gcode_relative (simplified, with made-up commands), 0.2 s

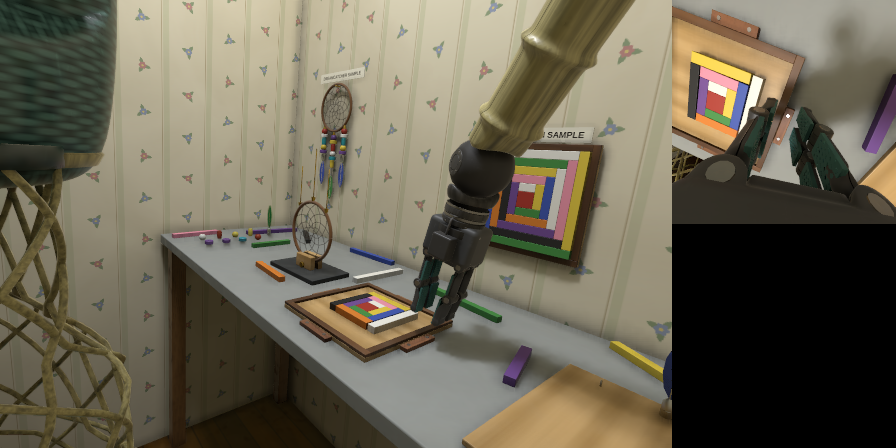R 474 -468 63, 5 18 -98, -24 -95 -19, 29. Camera -91 -620 289, 83 52 -18, 54 -84 8

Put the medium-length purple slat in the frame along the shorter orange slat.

G91 G1 X3.0 Y-53.3 Z1.0 A-4.4 B1.1 C3.8 S28.6
